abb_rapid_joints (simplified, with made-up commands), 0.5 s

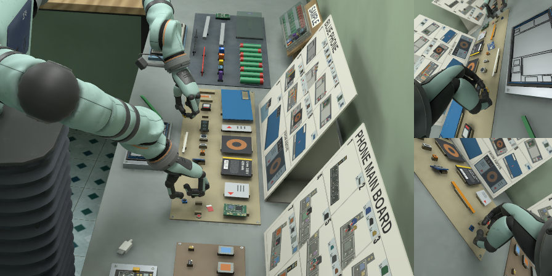R joints 99 72 -115 121 -157 48 -103, 490 -216 19, 0 0 -100, 98 21 0, 5, tips 15 27 90, 15 53 91, 5 37 62. L joints 80 64 -85 119 67 -49 57, 468 110 30, 0 0 -100, -71 70 0, 2, tips 14 -28 90, 16 -49 91, 5 -38 52. Torso joints 230. Base. Camera 530 -1356 853, -1 86 -52, 100 4 5
T_ROB_R: MoveAbsJ [99.1,71.5,-115.0,120.9,-157.0,48.4,-102.7], v10, fine, tool0;
T_ROB_R: g_MoveTo 5.4;
T_ROB_R: Set_thumb [14.6,26.6,90.4];
T_ROB_R: Set_index [15.1,52.7,91.1];
T_ROB_R: Set_middle [5.1,36.5,62.4];
T_ROB_L: MoveAbsJ [80.0,64.1,-85.0,119.0,67.0,-49.1,56.6], v10, fine, tool0;
T_ROB_L: g_MoveTo 2.4;
T_ROB_L: Set_thumb [14.1,-28.1,90.0];
T_ROB_L: Set_index [15.6,-48.5,91.4];
T_ROB_L: Set_middle [5.3,-37.7,52.4];
Set_torso [229.6];
Set_base [0.0,0.0,0.0];

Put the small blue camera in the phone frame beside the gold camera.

T_ROB_R: MoveAbsJ [99.1,71.5,-115.0,120.8,-157.1,48.4,-102.7], v10, fine, tool0;
T_ROB_R: g_MoveTo 5.5;
T_ROB_R: Set_thumb [14.9,26.4,90.4];
T_ROB_R: Set_index [15.0,52.9,91.2];
T_ROB_R: Set_middle [5.0,36.7,61.8];
T_ROB_L: MoveAbsJ [85.9,60.0,-91.0,114.3,100.0,-36.9,-1.8], v150, fine, tool0;
T_ROB_L: g_MoveTo 0.0;
T_ROB_L: Set_thumb [14.6,-32.6,88.0];
T_ROB_L: Set_index [16.0,-44.8,89.6];
T_ROB_L: Set_middle [5.3,-37.7,52.3];
Set_base [0.0,-0.1,0.0];
